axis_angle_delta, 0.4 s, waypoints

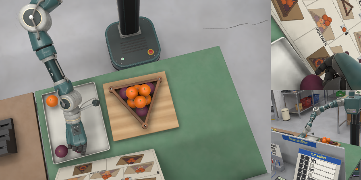R 727 -415 40, 33 -29 -90, 94 15 30, 40, tips 15 9 125, 15 84 126, 6 44 74, -10 40 66, -21 39 59. Base. Camera 813 -194 1100, -24 6 -97, 25 97 0

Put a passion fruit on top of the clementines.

position: 0.0 0.0 0.1; rotation: -0.74 -0.61 0.30 0.1; gripper: 2.4; thumb: 0.0 1.1 0.0; index: 0.0 -1.1 0.0; middle: 0.0 0.0 0.0; ring: 0.0 0.0 0.0; little: 0.0 0.0 0.0
base: 0.0 0.0 0.0
